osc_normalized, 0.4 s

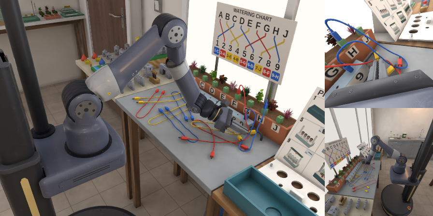R 628 -218 862, 57 -70 -42, -78 -62 -2, 5. Base. Camera -159 -787 1532, 48 70 -53, 83 -55 1

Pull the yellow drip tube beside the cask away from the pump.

[-0.007, 0.001, 0.025, -0.013, 0.010, 0.014, 1.00, 0.000, 0.000, 0.000]
